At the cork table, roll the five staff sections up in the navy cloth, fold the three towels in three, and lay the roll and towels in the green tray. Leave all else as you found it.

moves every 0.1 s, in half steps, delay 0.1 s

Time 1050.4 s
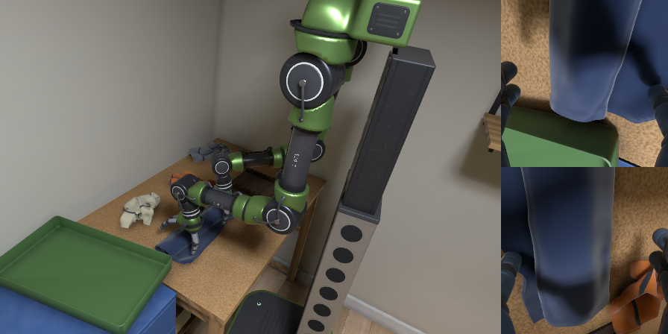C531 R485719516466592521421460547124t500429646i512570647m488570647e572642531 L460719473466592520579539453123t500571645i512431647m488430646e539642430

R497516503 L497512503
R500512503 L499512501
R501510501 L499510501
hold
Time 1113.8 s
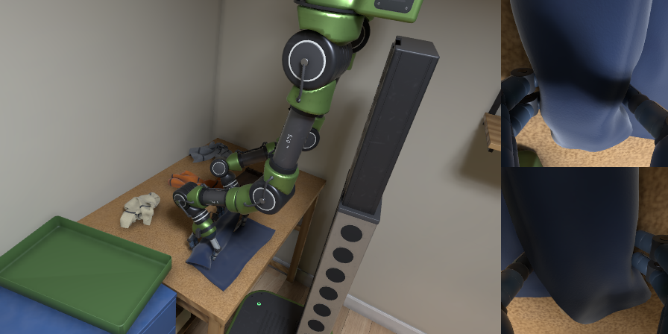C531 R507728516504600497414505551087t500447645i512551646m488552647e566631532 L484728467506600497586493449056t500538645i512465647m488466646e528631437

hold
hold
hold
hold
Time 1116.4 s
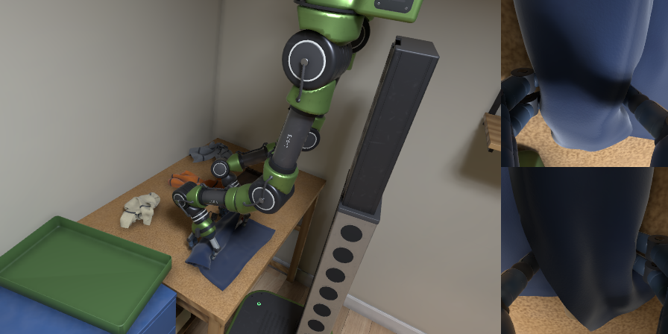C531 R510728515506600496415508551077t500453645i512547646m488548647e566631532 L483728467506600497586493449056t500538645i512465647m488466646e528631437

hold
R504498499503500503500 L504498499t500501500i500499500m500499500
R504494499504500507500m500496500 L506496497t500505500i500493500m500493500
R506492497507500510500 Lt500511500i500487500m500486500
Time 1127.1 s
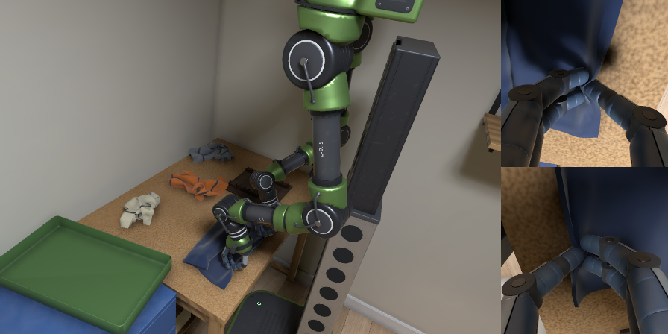C531 R539725496490599506415489551000t500491646i512505647m488506647e596630542 L509725453490599506585512449000t500508646i512495647m488494647e561627414

R494478503503500503500 L494478503
R497488503 L497486503501500501500
R499494501
hold
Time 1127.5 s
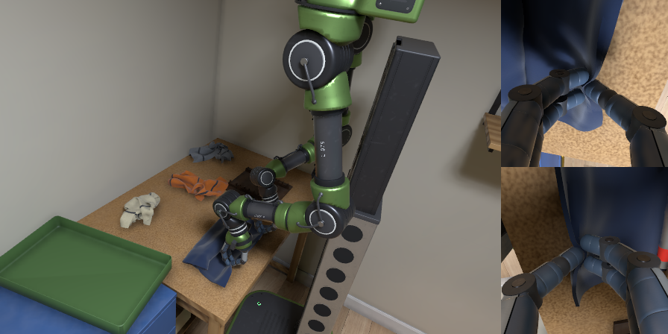C531 R538721497488599507415487551000t500491646i512505647m488506647e597630543 L508721453489599507585514449000t500508646i512495647m488494647e563627413

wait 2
R500498500 L500498500
R499494501500500503500 L499494501
R496486504 L496490501500500503500
R494482506501500504500 L494484503501500504500
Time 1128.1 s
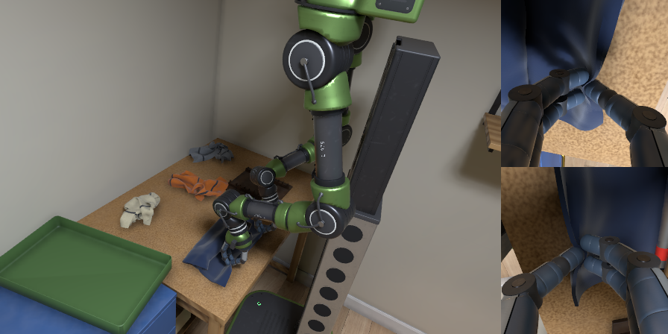C531 R537721497488599507415486551000t500491646i512505647m488506647e598630543 L508721454488599508585514449000t500508646i512495647m488494647e563627413

R490476507504500504500 L493480504503500506500
R487474507504500504500 L492478506503500506500
R486472509503500506500 L490478507503500506500
R484472510503500506500 L487478507503500506500
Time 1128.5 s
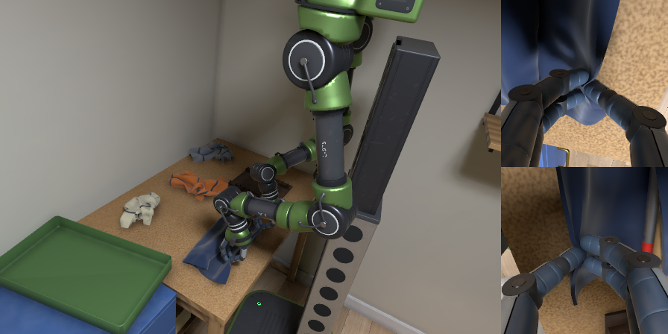C531 R536717498485599508416483551000t500491646i512505647m488506647e599630543 L507718454485599509585517449000t500508646i512495647m488494647e564626412

R484474510504500507500 L486478509503500506500
R484474510504500507500 L486478509503500506500
R483476511504500507500 L484480510503500506500
R480478511504500507500 L484480510506500506500
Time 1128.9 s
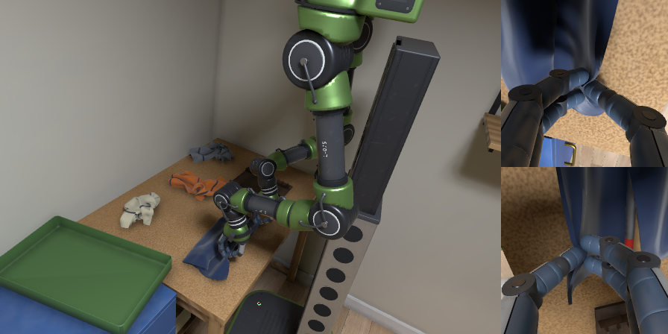C531 R533712500482598510416479550000t500491646i512505647m488506647e600629544 L504714456482598511584521450000t500508646i512495647m488494647e565626411

R479478513504500507500 L482482510506500506500
R479480513504500507500 L480482511503500506500
R477480514504500507500 L479484513503500506500
R477482514506500506500 L479484513503500506500
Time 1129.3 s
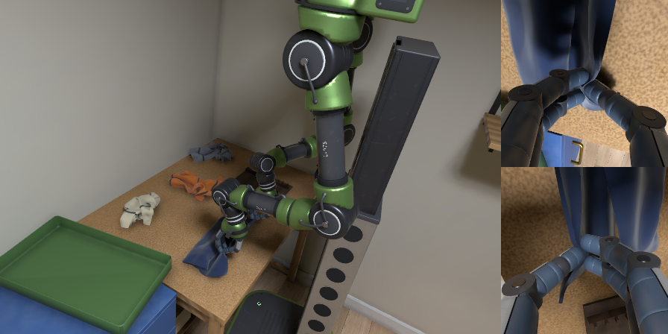C531 R529708502478597513417474550000t500491646i512505647m488506647e601629543 L501711458479597513583525450000t500508646i512495647m488494647e565626411

R476484516504500507500 L479486513503500506500
R475484514 L477488514
R476486516503500506500 L477488514501500504500
R473486516504500504500 L476488516
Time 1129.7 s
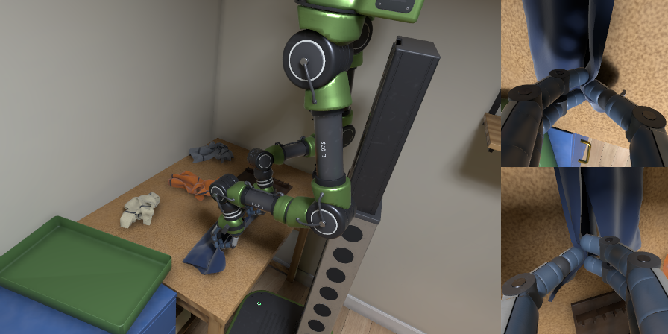C531 R524706505474596515418471549000t500491646i512505647m488506647e600629542 L497708460476596514582528451000t500508646i512495647m488494647e563626412

R473488516504500504500 L477490514503500503500
R472488517 L475492514
R475490517501500504500 L475494514503500503500
R475494517501500504500 L475494514
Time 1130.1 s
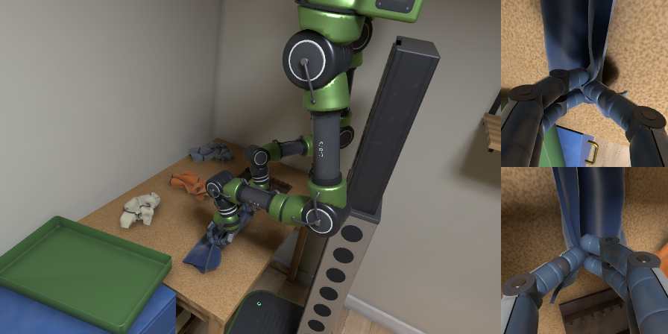C531 R520703508472595516419468549000t500491646i512505647m488506647e599630541 L493707463475596516582530451000t500508646i512495647m488494647e561628414

R475498517 L477498514
R472500517 L476500516
R472504517500500497500 L476502516
R472506517 L476504516499500499500
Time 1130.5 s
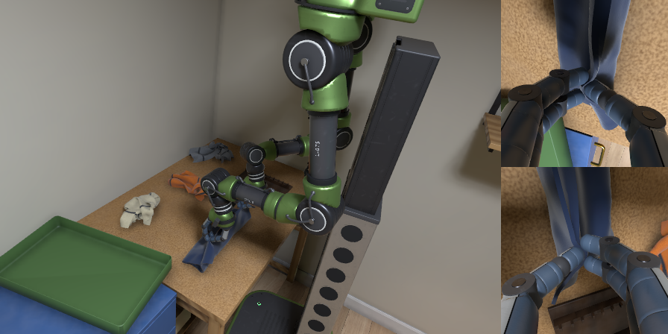C531 R515703511471594517419466549000t500491646i512505647m488506647e597630539 L488707465474595516582531451000t500508646i512495647m488494647e558629417

R472508517499500496500 L475506514
R473508516 L476508513499500499500
R473510516497500497500 L477508514499500499500
R476512516499500496500 L479508513497500497500
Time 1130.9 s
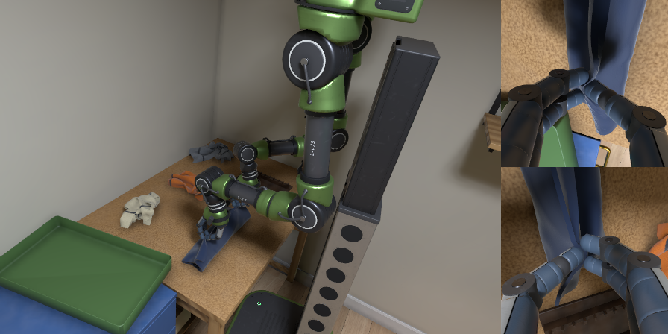C531 R510705514473595516418469549000t500491646i512505647m488506647e593631536 L484708468475596516582529451000t500508646i512495647m488494647e553630420

R476514516497500494500 L479510513497500494500
R477518514496500493500 L480512511497500494500
R477520514494500492500 L480516511497500494500
R479522513494500492500 L482518513496500493500
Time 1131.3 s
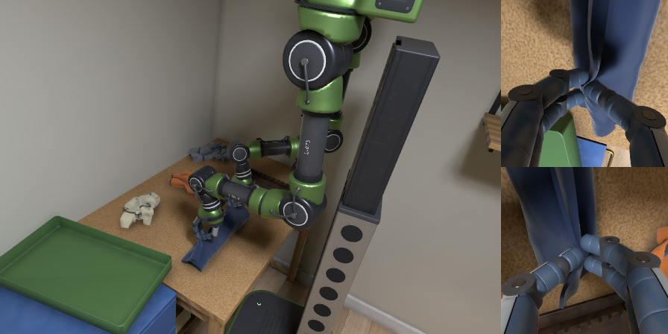C531 R506708516477596514417473549000t500491646i512505647m488506647e588632534 L480710470478597514583526450000t500508646i512495647m488494647e548631424

R480522511494502492500 L483518511496500493500
R483524511496500493500 L484518510496500493500
R484526510496500490500 L486520509494500492500
R486526509496500490500 L486520509494500492500
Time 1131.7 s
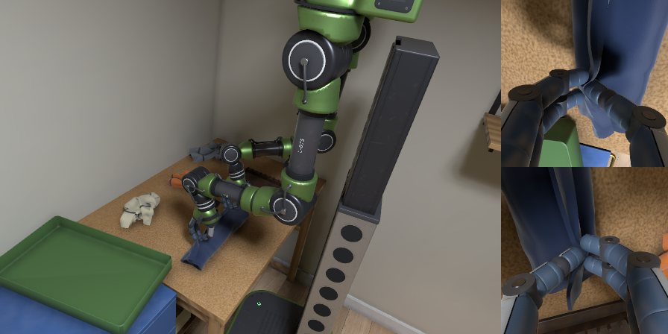C531 R502712518481598510416479550000t500491646i512505647m488506647e581632533 L477713472482598511584521450000t500508646i512495647m488494647e542632428

R489524509496500490500 L490520507494500492500
R490522507496500493500 L492518506496500493500
R494516506496500496500 L496514504497500494500
R497512503497500497500 L497510503
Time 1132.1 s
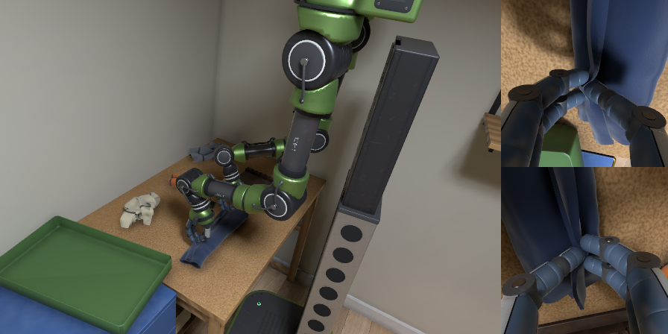C531 R500716520487599508415485551000t500491646i512505647m488506647e575632532 L475717473487599508585516449000t500508646i512495647m488494647e536632432

L500504500499500499500
R500502500 L500500500499500499500
hold
hold
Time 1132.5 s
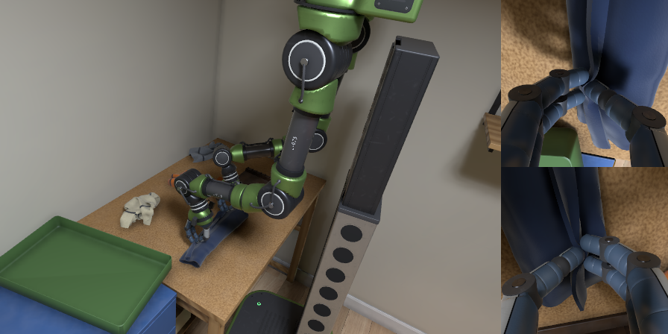C531 R499717520488599507415486551000t500491646i512505647m488506647e573632532 L475718473488599507585514449000t500508646i512495647m488494647e534632433

L503500500i500519490
hold
hold
R503502500497500497500
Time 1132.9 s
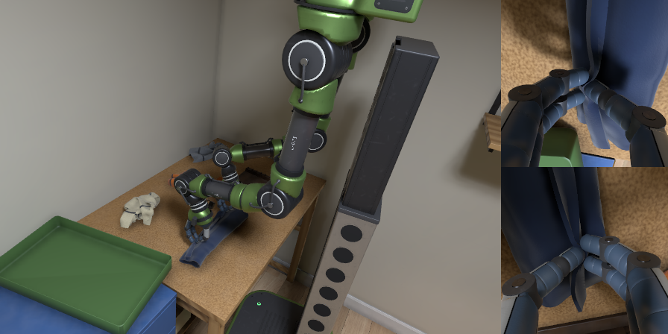C531 R499717520488599507415486551000t500491646i512505647m488506647e573632532 L475718474489599507585514449000t500508646i512495647m488494647e534632433

R503506500497500494500
R501512501496500490500 L504500499499500499500
R500518500493500487500 L506502497
R501518499493500487500 L506502497
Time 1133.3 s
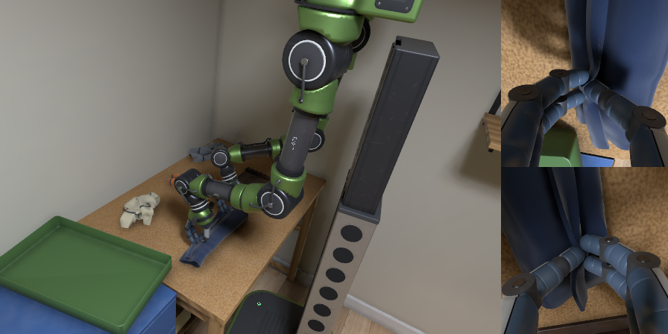C531 R500719520492600505415490551000t500491646i512505647m488506647e571632532 L475718473489599507585513449000t500508646i512495647m488494647e534632433

R501514499493500490500 L504502496499500499500
hold
hold
hold
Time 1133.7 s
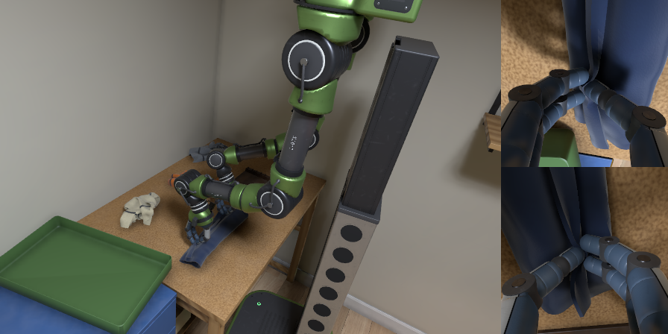C531 R499721520497600501414497551000t500491646i512505647m488506647e566631532 L476718473490599506585512449000t500508646i512495647m488494647e534632433

hold
hold
R503504500499500499500
R501506501499500496500
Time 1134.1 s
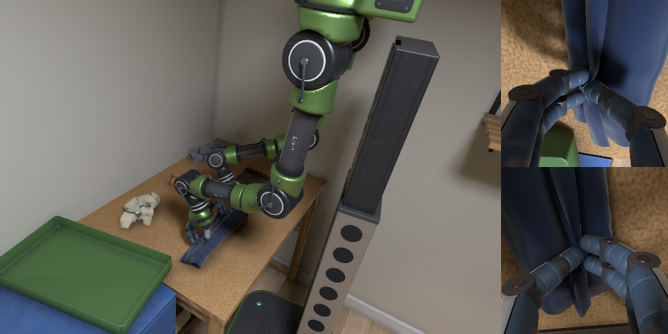C531 R500721520497600501414497551000t500491646i512505647m488506647e566631532 L476718473490599506585512449000t500508646i512495647m488494647e534632433

R501506501
hold
hold
hold
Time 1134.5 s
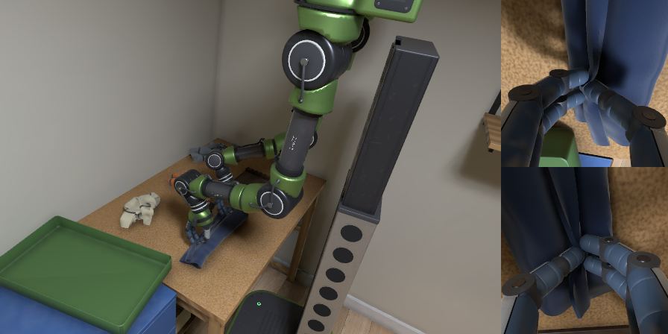C531 R500722520499600500414499552000t500491646i512505647m488506647e564631532 L476718473490599506585512449000t500508646i512495647m488494647e534632433

R503504500
R501506499
R501506499
hold
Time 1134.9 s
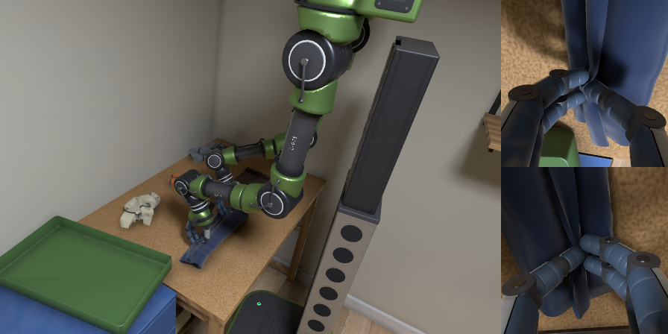C531 R500722520499600500414499552000t500491646i512505647m488506647e564631532 L476718473490599506585512449000t500508646i512495647m488494647e534632433

hold
hold
R504504499 L503498500
R506504497 L504498499
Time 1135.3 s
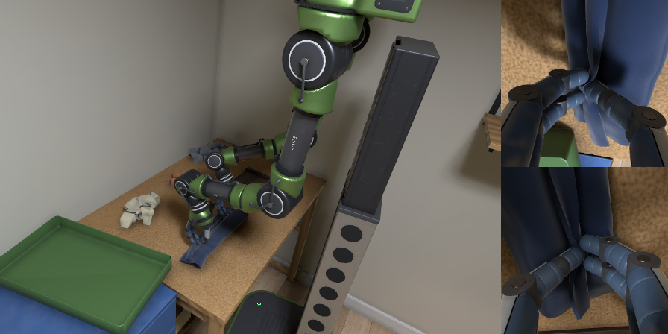C531 R500722520499600500414499552000t500491646i512505647m488506647e563630532 L476718473490599506585512449000t500508646i512495647m488494647e534632433

R510504496 L508498497
R516506493 L511498494
R518506490 L513496493
R523506489 L513496493
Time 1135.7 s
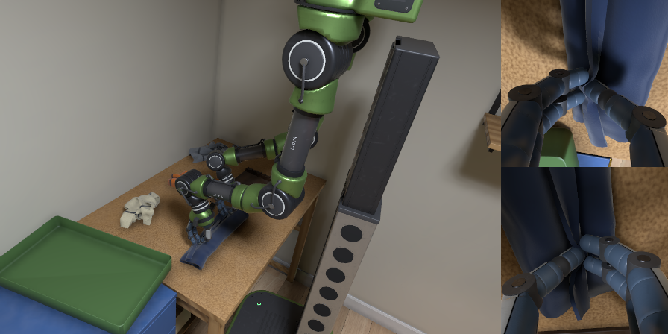C531 R501723519499600500414499551000t500491646i512505647m488506647e564631532 L477718472490599506585512449000t500508646i512495647m488494647e535632433

R524504487500500503500 L513496493501500501500
R524504487 L513496493
R524504487 L513496493
R524502487501500501500 L511496494501500501500
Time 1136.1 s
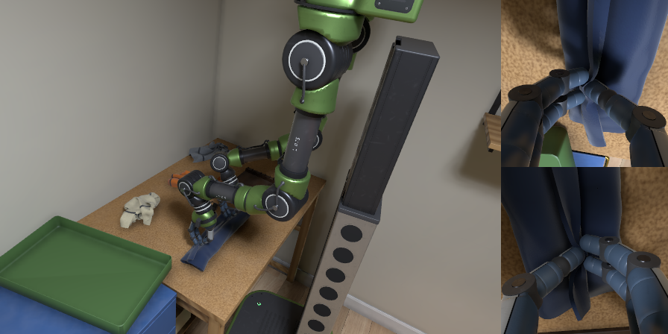C531 R504723517498600501414498552000t500491646i512505647m488506647e569631532 L479718471489599507585513449000t500508646i512495647m488494647e538632431

R523502489 L508496494
R521502490 L507498496
R518504490 L507498496
R516504493
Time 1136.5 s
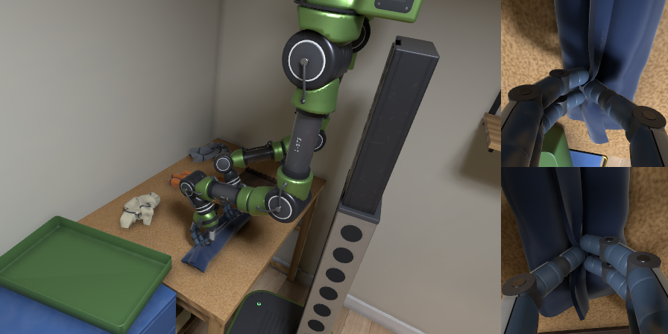C531 R507722515497600501414497552000t500492646i512505647m488506647e572632532 L480717470489599507585513449000t500508646i512495647m488494647e539632430

hold
hold
hold
hold
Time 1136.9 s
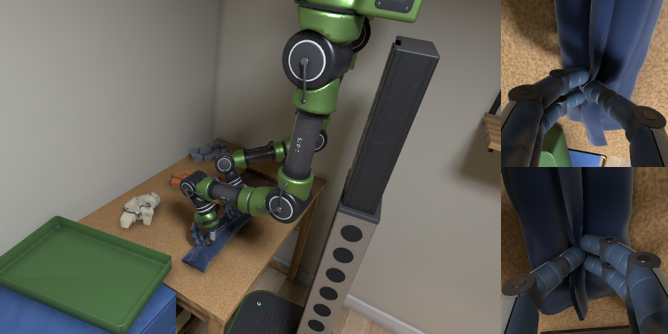C531 R508722515497600501414497552000t500492646i512505647m488506647e573632532 L480717470489599507585513449000t500508646i512495647m488494647e540632430

hold
R506502500501500501500 L501496499
R506498500503500503500 L501494499
R507490499503500506500 L501492499501500501500
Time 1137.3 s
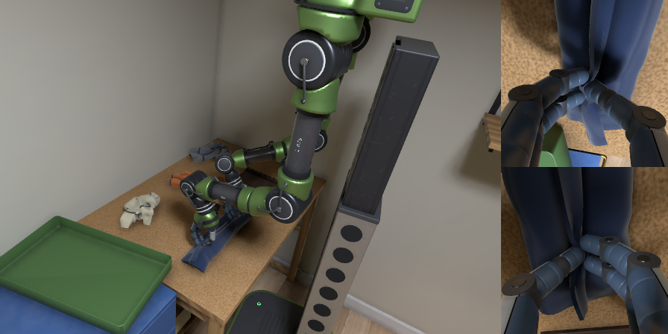C531 R508722515497600501414497552000t500492646i512505647m488506647e573632532 L480717470489599507585513449000t500508646i512495647m488494647e540632429

R507482499503500506500 L501490501
R507476499504500507500 L500490503
R504472499506500508500 L497490503500500503500
R503478500506500508500 L494494503
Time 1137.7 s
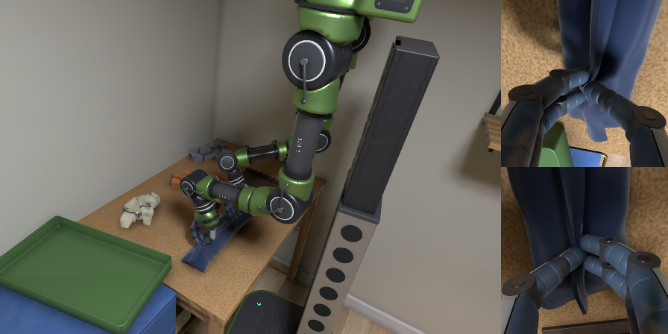C531 R508719515494600503415493552000t500492646i512505647m488506647e576632532 L480716470488599508585514449000t500508646i512495647m488494647e540632429

R500484500504500507500 L493496504
R492492506503500506500 L487502507
R484496510 L483506511500500497500
R480502511500500500500 L482512510499500496500
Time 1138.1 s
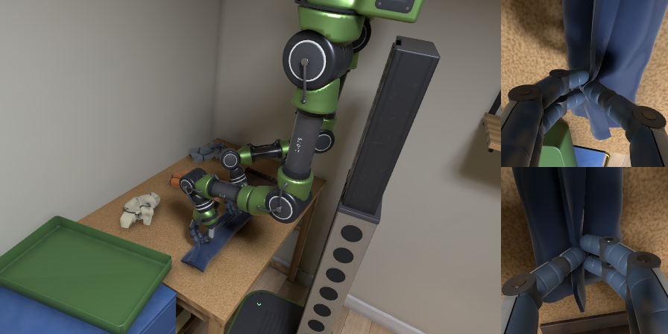C531 R508716515490599506415488551000t500492646i512505647m488506647e580632533 L478715471487599508585515449000t500508646i512495647m488494647e539632430

R483506511 L484516510497500494500
R487512507499500496500 L489520509496500493500
R493518504 L492518506496500493500
R497516503497500497500 L497516503
